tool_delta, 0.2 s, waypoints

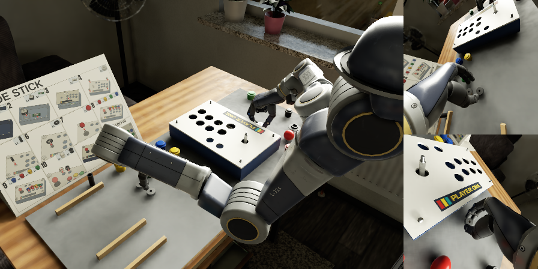R 215 685 931, 0 100 0, -94 0 34, 15, tips 16 33 123, 24 62 125, 6 64 125, -10 40 59, -21 40 54. L -125 647 627, 1 100 0, -27 0 -96, 35, tips 15 -22 125, 24 -72 125, 6 -72 125, -10 -40 66, -22 -39 60. Base. Camera 715, 1 62 78, 100 -2 0

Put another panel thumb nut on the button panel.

R501499484500501499487t503526488i497486495m500485493r500501498l500500499 L500500500500500500499t500500500i500500500m500500500r500501500l501500500 B500500500
